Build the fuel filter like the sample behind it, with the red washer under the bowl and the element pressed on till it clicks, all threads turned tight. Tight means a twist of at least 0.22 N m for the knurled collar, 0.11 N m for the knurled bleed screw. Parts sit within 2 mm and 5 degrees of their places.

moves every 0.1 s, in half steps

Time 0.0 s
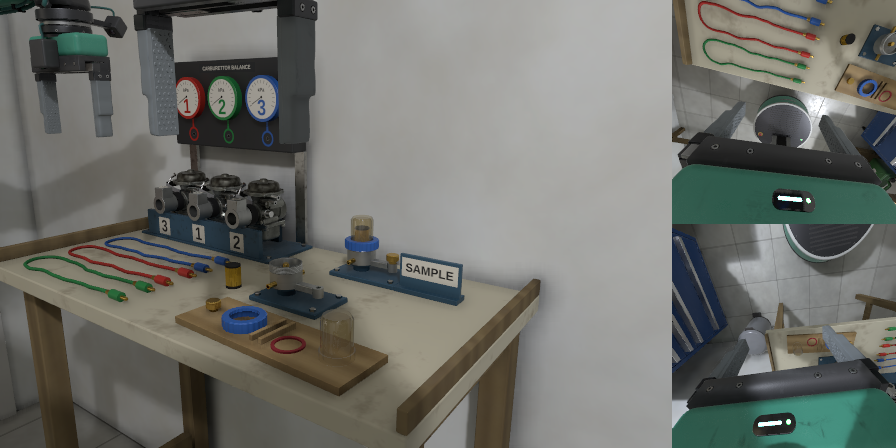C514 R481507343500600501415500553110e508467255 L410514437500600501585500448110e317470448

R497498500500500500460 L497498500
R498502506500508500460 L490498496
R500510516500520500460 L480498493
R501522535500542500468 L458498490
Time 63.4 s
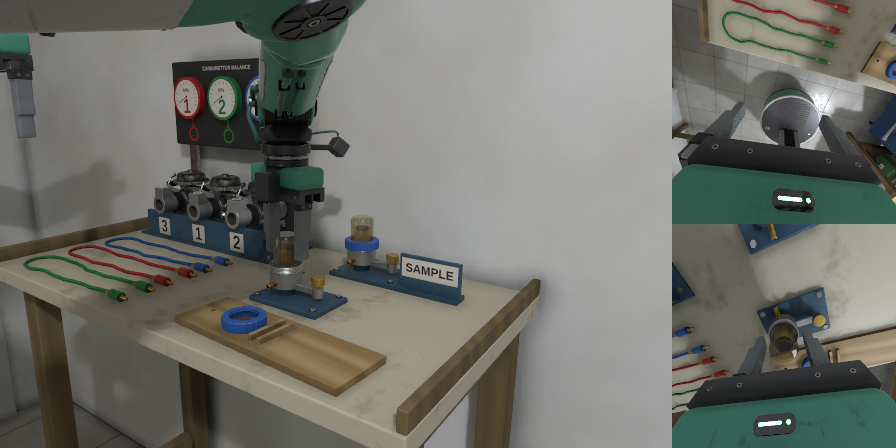C514 R482556437500600500571500429054e492475347 L387514431500600500585500448110e296471448

R497474497
R498454496501496499500
R498438493501492499500
R493442481500472500516e505468486
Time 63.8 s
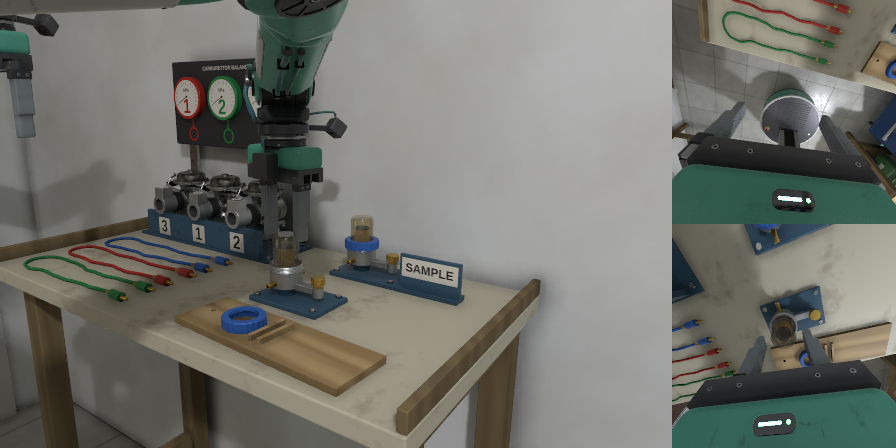C514 R482548436500600501573500432054e492471345 L387514431500600500585500448110e296471448

R486462458499440501500
R480482442500414500500
R476494433500400500500
R476496431499394501500
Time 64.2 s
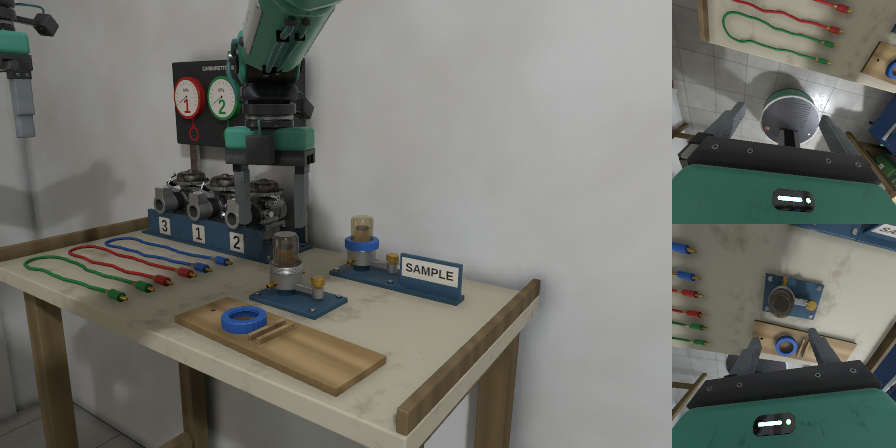C514 R478543425501600500599499484070e498467336 L387514431500600500585500448110e296471448

R476496431499394501500e527500452
R476504433500398503500e524504455
R475518438499404501500e522512460
R482542452500426500500
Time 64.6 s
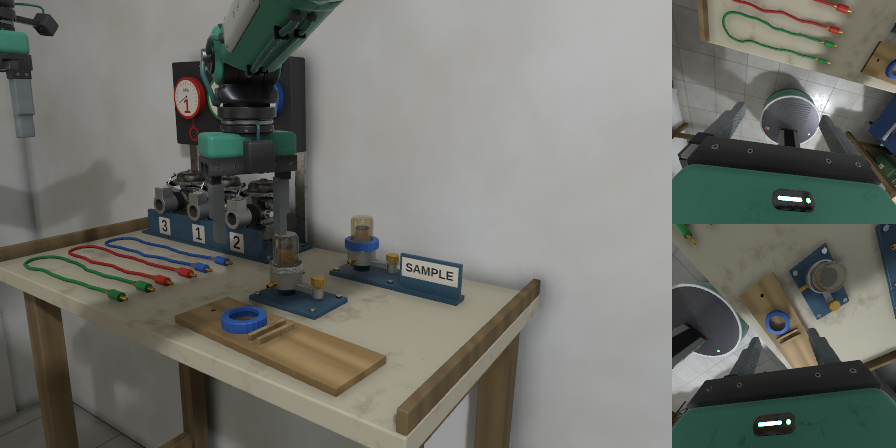C514 R473544411500600500582499557070e504468325 L387514431500600500585500448110e296471448

R490570472500458500500
R497576489499484501500
R498560496
R499536499
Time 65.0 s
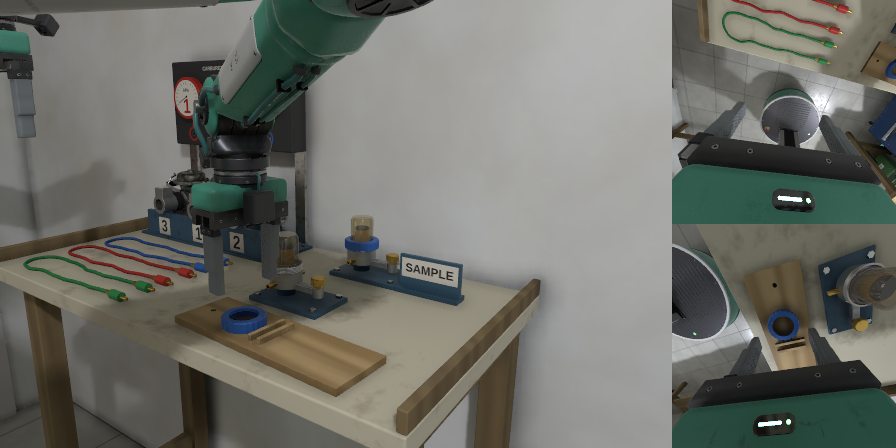C514 R472559407500600500569500572070e505475325 L387514431500600500585500448110e296471448

R499520499
R499510499
hold
hold
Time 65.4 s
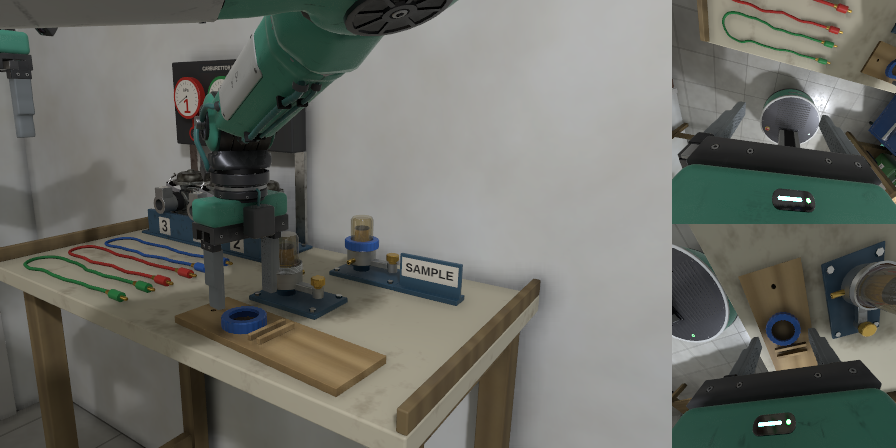C514 R472562407500600500569500572070e505477325 L387514431500600500585500448110e296471448

hold
hold
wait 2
R497510497
R497524497
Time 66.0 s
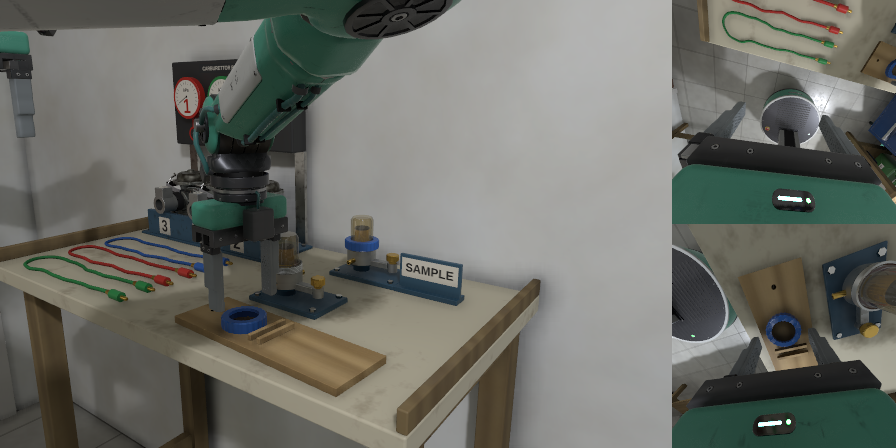C514 R471564407500600500569500572070e505477325 L387514431500600500585500448110e296471448

R497532497
R500530497
R500520497e495506512
R499510499e498504506
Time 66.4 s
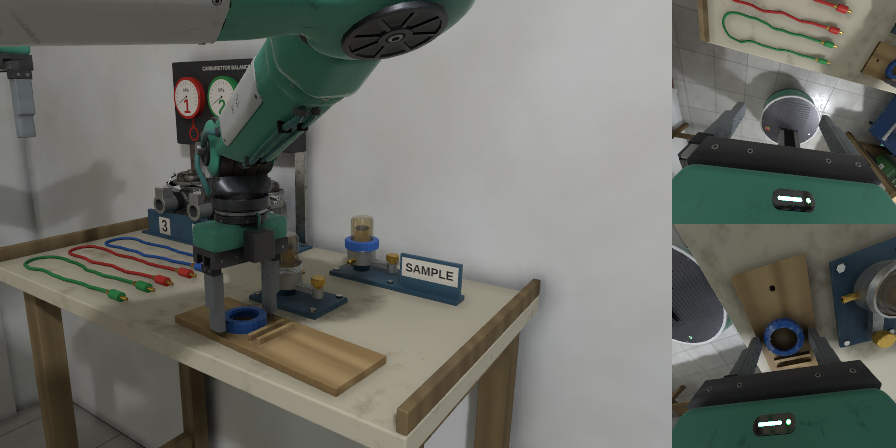C514 R471570407500600500569500572070e505480327 L387514431500600500585500448110e296471448

R499504499e498504506
hold
hold
R499496499500500500460
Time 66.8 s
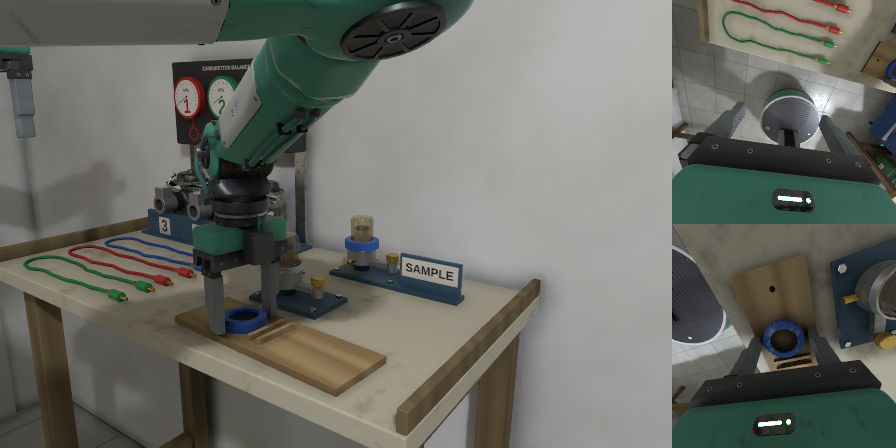C514 R471570407500600500569500572069e505480327 L387514431500600500585500448110e296471448

R499496499500500500460
R499498499500500500460
R500498497500500500490
R500498497500500500490
R499498499500500500490
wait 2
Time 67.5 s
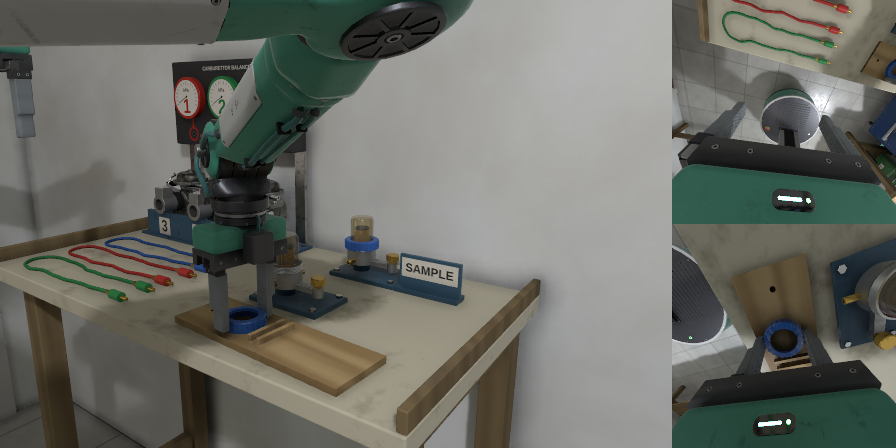C514 R471570407500600500569500572057e505480327 L387514431500600500585500448110e296471448

hold
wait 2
R500486497
R500468497
R499440499
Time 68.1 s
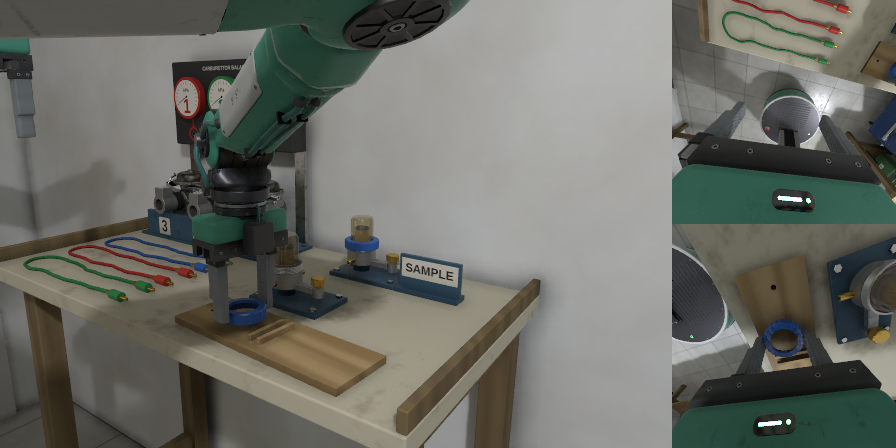C514 R471565407500600500569500572057e505479326 L387514431500600500585500448110e296471448

R499420501
R500410503500494500500
R502414507500486500500
R510430525500460500500
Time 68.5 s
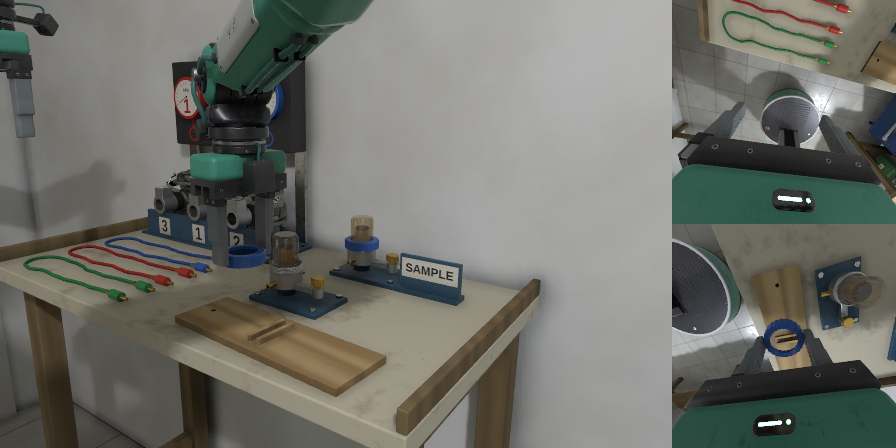C514 R472547409500600500563500578057e505471324 L387514431500600500585500448110e296471448

R517452544500432500500e483488531
R519474557500414500500e479502545
R521486564500406500500e476514551
R521492564501402501500e475518553
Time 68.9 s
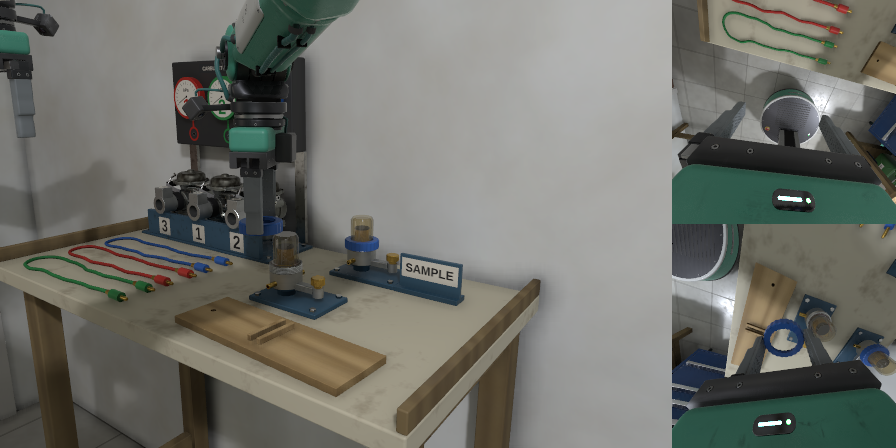C514 R476542422500600499502501600057e501471331 L387514431500600500585500448110e296471448

R522492562503402500500e473518551
R522494560503406500500e470518551
R520496555501412499500
R514506539501438499500
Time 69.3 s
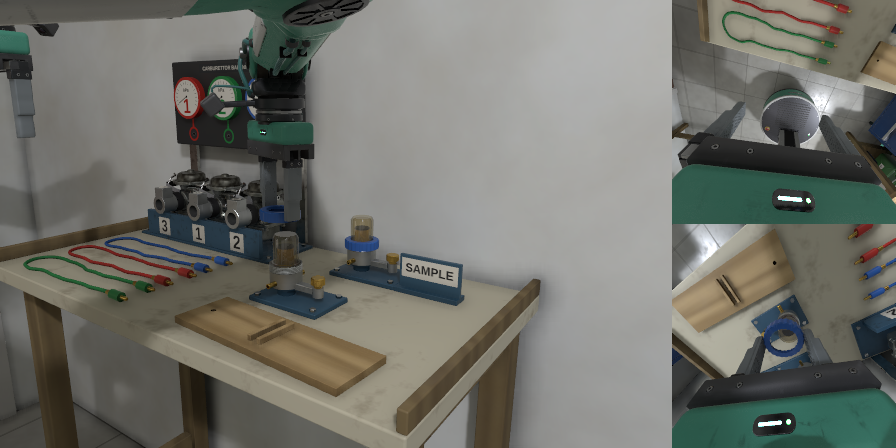C514 R481541435500600500440500580057e495474342 L387514431500600500585500448110e296471448

R507518519500466500500
R503516505500486500500
R500510500
hold
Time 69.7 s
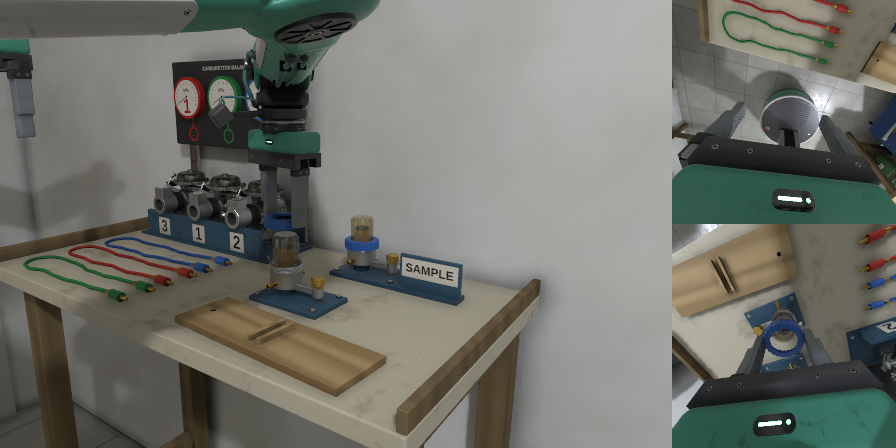C514 R482545436500600500432501573057e494476344 L387514431500600500585500448110e296471448

hold
hold
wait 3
R500506497
R503514497
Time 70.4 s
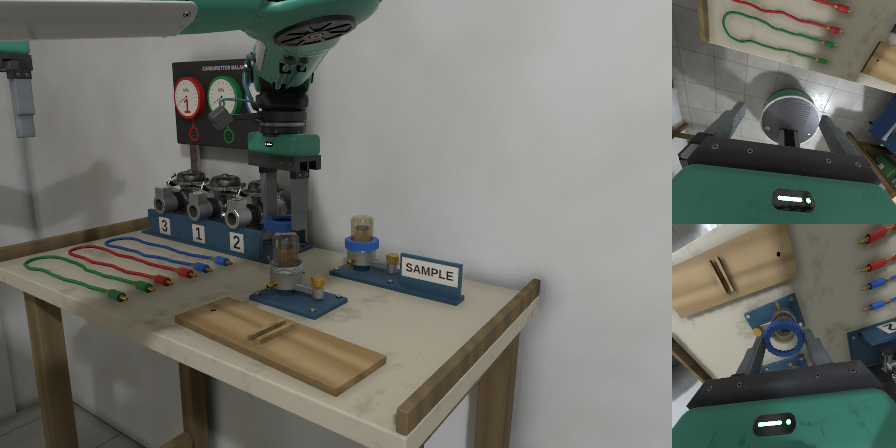C514 R482546436500600499432501573057e494477344 L387514431500600500585500448110e296471448

R503518497
R501516499501498501500
R499514499501486501500
R499510499501470499500
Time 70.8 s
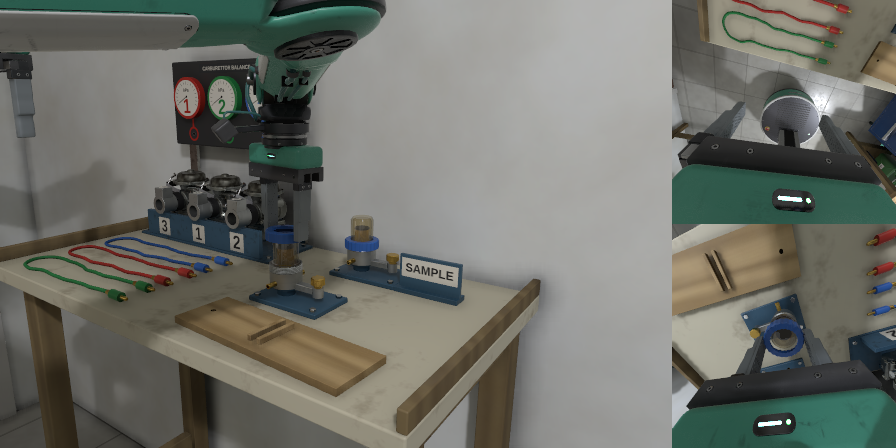C514 R482550436500600500427500568057e494479344 L387514431500600500585500448110e296471448

R500508497501442499500
R500508497500422500500
R500510497500436500500
R499512499500460500500
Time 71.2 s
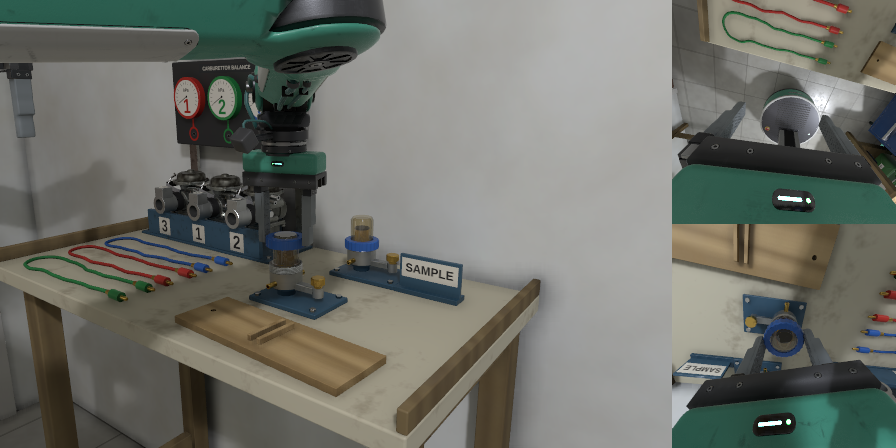C514 R482552436500600500404500528057e494481344 L387514431500600500585500448110e296471448

R499518499500480500500
R499522499
R500522497
R500518497
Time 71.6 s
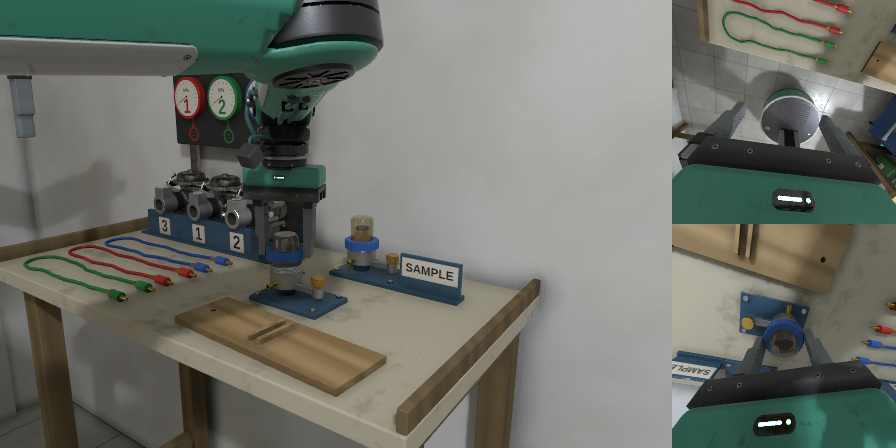C514 R482557436500600500403500522057e494484345 L387514431500600500585500448110e296471448

R500516497
R497514497
hold
hold
hold
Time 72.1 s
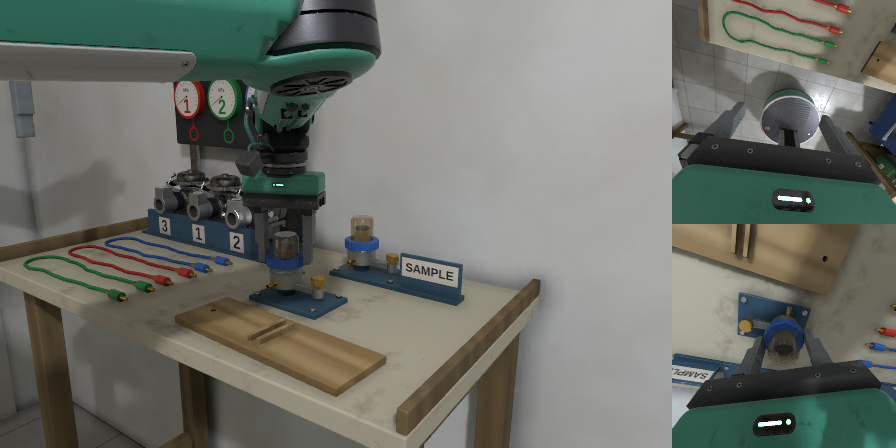C514 R482559436501600500403501523057e494485345 L387514431500600500585500448110e296471448

R500504497500530500500e495498506
R500504497500564500500
R500504497500590500500
R500504497500604500500
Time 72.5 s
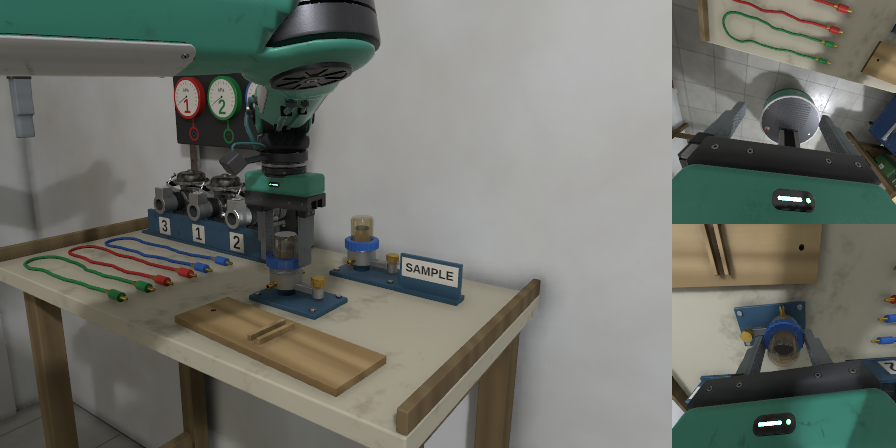C514 R482559436500600500420500559057e493484345 L387514431500600500585500448110e296471448

R499504499500612500500
R499504499500614500500
R499504499500614500500e495494506
R499504499499616499500
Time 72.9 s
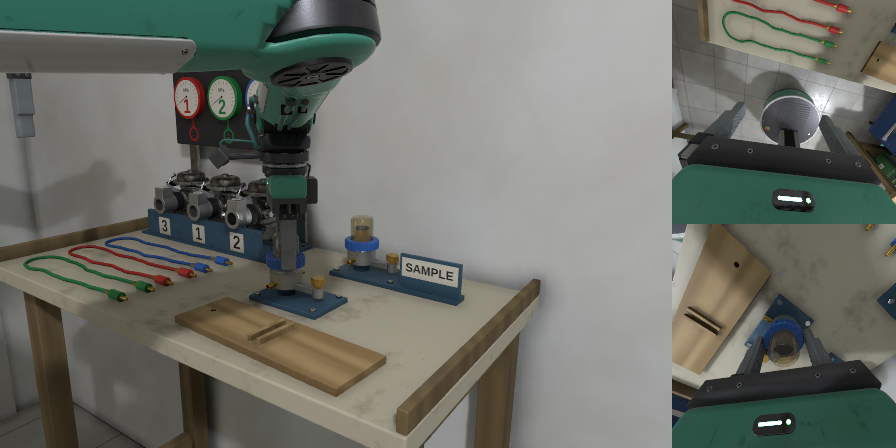C514 R482559436500600500491500600057e493483346 L387514431500600500585500448110e296471448

R499504499499614499500
R499504499499614499500
R499504499499614499500
R499504499499614499500
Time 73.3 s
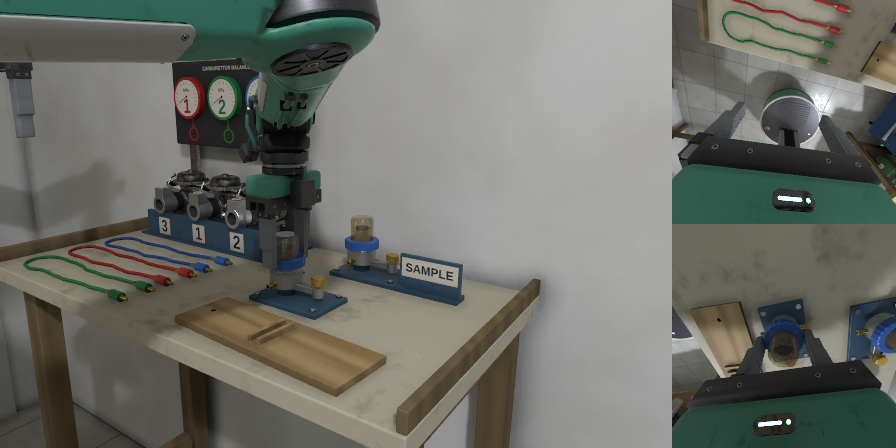C514 R482559436500600500569500572057e493482346 L387514431500600500585500448110e296471448

R499504499500614500500e492492512
R500502500500614500500
R500502500500616500500
R500502500500616500500
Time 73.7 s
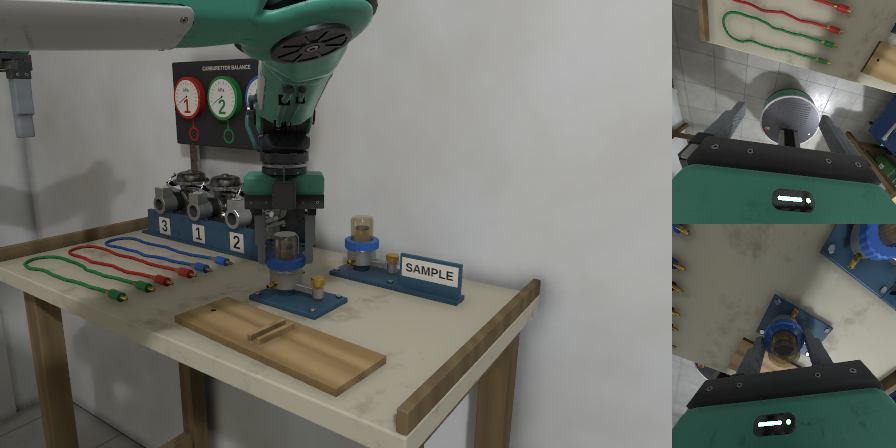C514 R482559436500600500600500496057e492479346 L387514431500600500585500448110e296471448

R500502500499614499500
R500502500499614499500
R500502500500614497500
R500500500500614497500e491490510
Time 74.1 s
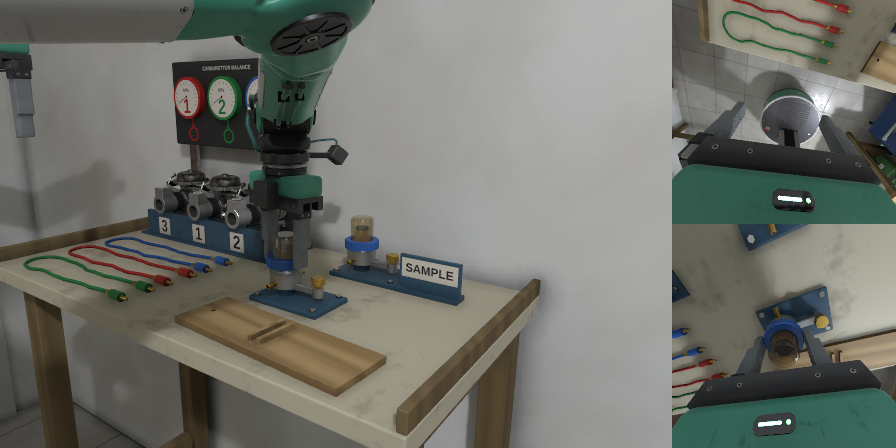C514 R482559436499600500563501422057e492478347 L387514431500600500585500448110e296471448

R501500499500614497500
R501500499497614497500
R501500499497614497500
R501500499497614497500e487488512
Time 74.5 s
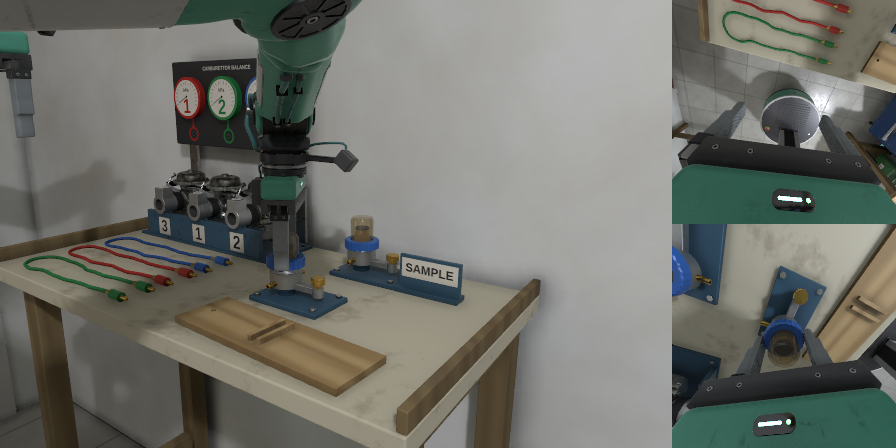C514 R482559436500600501483501401057e491475347 L387514431500600500585500448110e296471448

R501500499497614500500
R501500499497610500500
R500498497497592500500
R500498497497566500500
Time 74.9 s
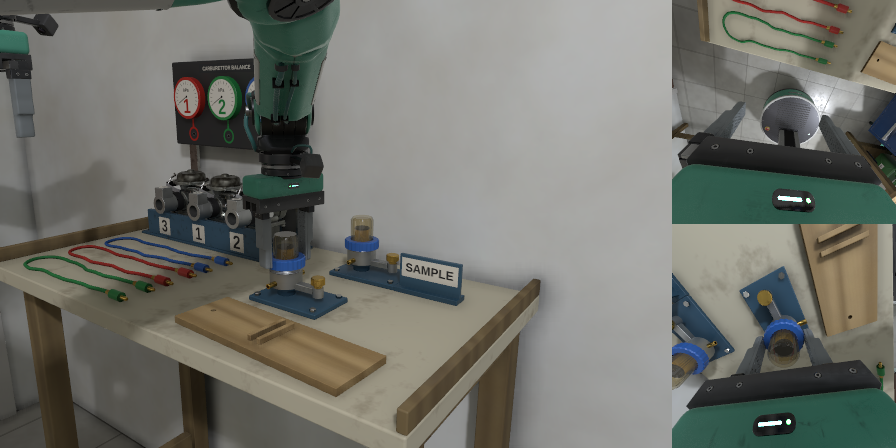C514 R482559436501600501418501442057e490472348 L387514431500600500585500448110e296471448

R500498497499536501500
hold
hold
R500498497499500501510
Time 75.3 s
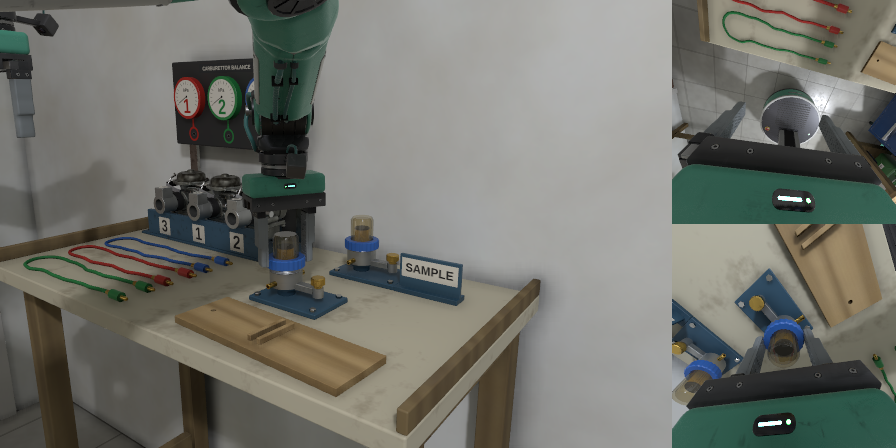C514 R482559437501600501410501456057e489471349 L387514431500600500585500448110e296471448

R500498497499500501509
hold
hold
R500498497500494500500
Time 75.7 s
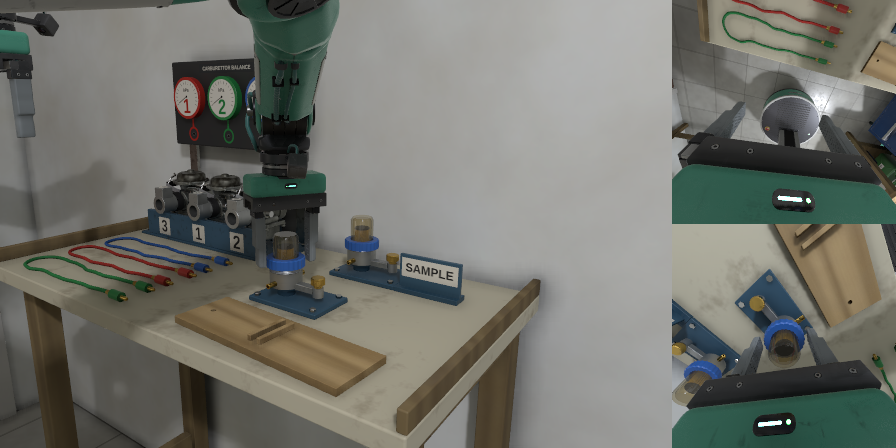C514 R482559436500600500410500456066e489471349 L387514431500600500585500448110e296471448

R500498497500470500500
R499498499500442500500
R499498499501416501500e500512503
R499498499501398501500
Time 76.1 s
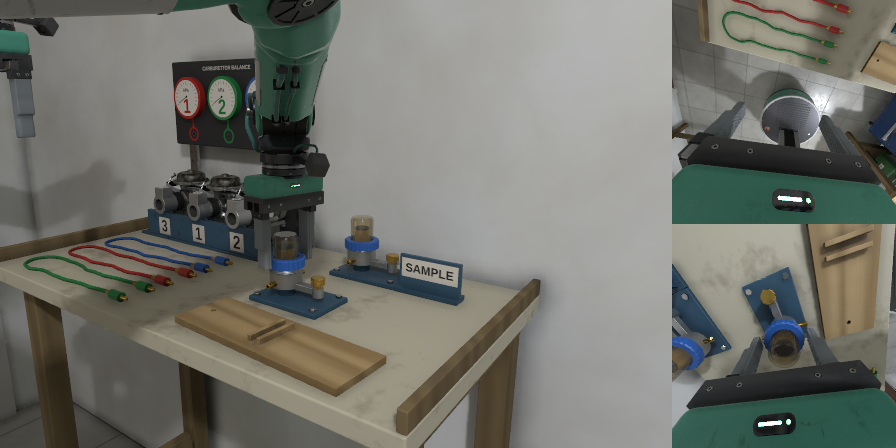C514 R482559436500600500435500424066e490473348 L387514431500600500585500448110e296471448

R500498497501392501500
R500498497500392500500
R500498497500392500500
R499498499501392501500
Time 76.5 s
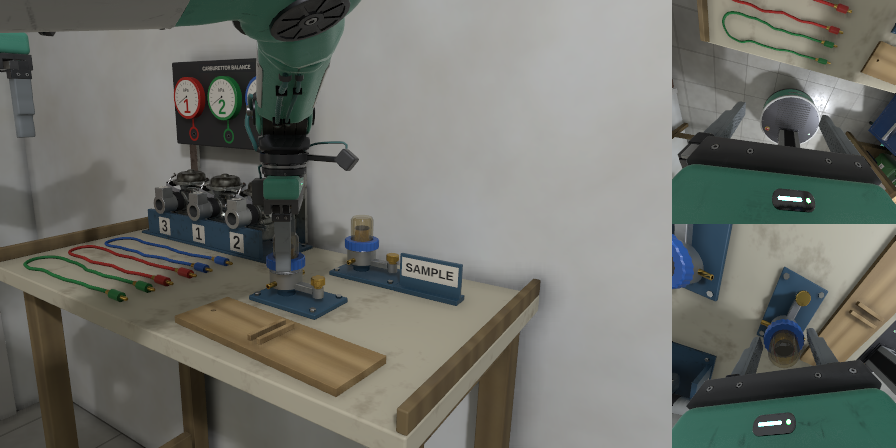C514 R482559436500600500510500401066e491476347 L387514431500600500585500448110e296471448

R500498497501390501500
R500498497500390500500e499514504
R499498499500392500500
R497498500501392501500
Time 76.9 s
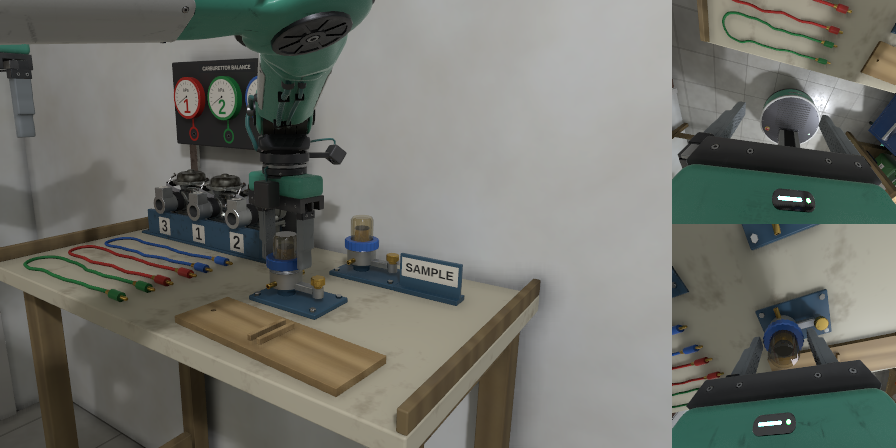C514 R482559436500600500580500440066e492478347 L387514431500600500585500448110e296471448

R500500497501392501500
R500498497501392501500e499510504
R500498497500392500500
R499498499500392500500
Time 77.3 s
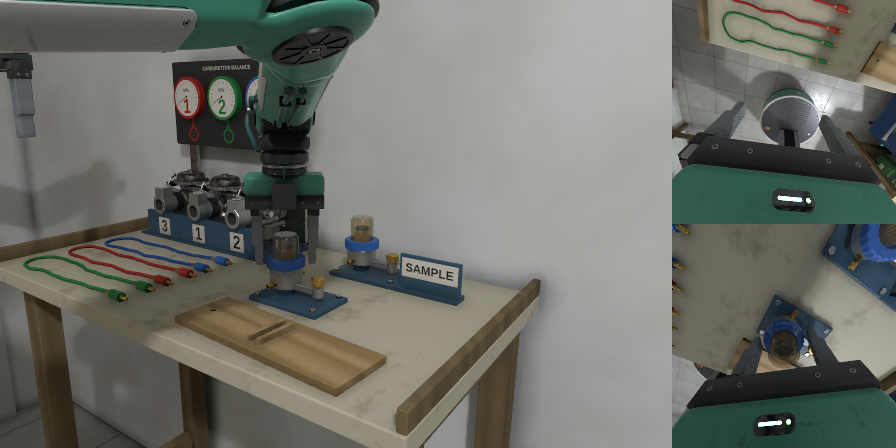C514 R482559436500600500598500518066e493480346 L387514431500600500585500448110e296471448

R499498499501390501500
R501498499501390501500
R500498497500392500500
R500498497500392500500
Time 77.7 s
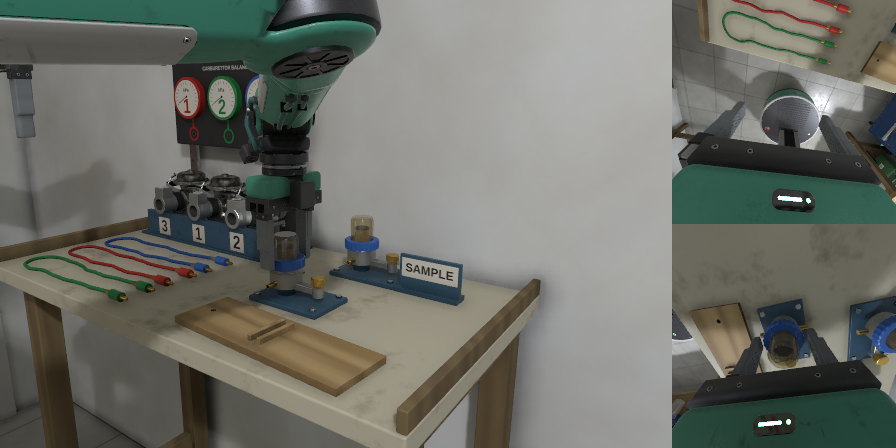C514 R482559436500600500554500584066e493482346 L387514431500600500585500448110e296471448

R500498497500392500500e497506503
R499498499500396503500
R499496499500414503500
R499498499500438500460
